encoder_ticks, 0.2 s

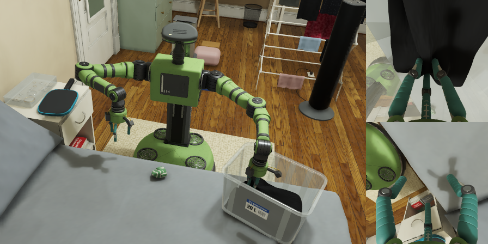R joints 105 58 -101 122 -87 85 -28, 422 -220 154, 9 0 -100, 100 2 9, 90. L joints 90 53 -95 52 93 -86 -73, 552 471 96, 0 0 -100, 95 31 0, 24. Torso joints 379. Camera 1692 280 1222, -80 -11 -58, -18 98 6
3242,2708,903,3432,1062,3019,1731,90,3069,2651,968,2640,3108,1074,1218,24,379

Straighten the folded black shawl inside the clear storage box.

3242,2708,903,3433,1062,3019,1731,90,3073,2645,969,2634,3106,1067,1220,16,379
